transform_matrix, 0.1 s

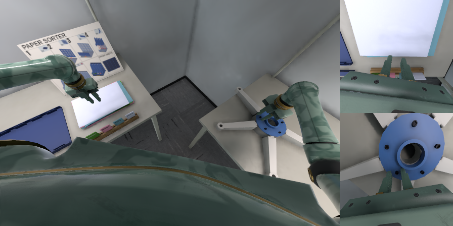R 474 -427 64, 0 0 -100, -91 -42 0, 24. L 366 454 128, 0 0 -100, 53 -85 0, 24. Base. Camera 115 12 616, 45 9 -89, 19 -98 0
right matrix: 0.419 -0.908 -0.002 0.474 -0.908 -0.419 0.001 -0.427 -0.001 0.001 -1.000 0.064; gripper: 0.024
left matrix: 0.848 0.530 0.003 0.366 0.530 -0.848 0.002 0.454 0.004 0.000 -1.000 0.128; gripper: 0.024
base: 0.000 0.000 0.000

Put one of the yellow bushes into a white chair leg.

right matrix: 0.419 -0.908 -0.002 0.473 -0.908 -0.419 0.001 -0.427 -0.002 0.001 -1.000 0.072
left matrix: 0.848 0.529 0.002 0.366 0.529 -0.848 0.002 0.454 0.003 0.000 -1.000 0.128
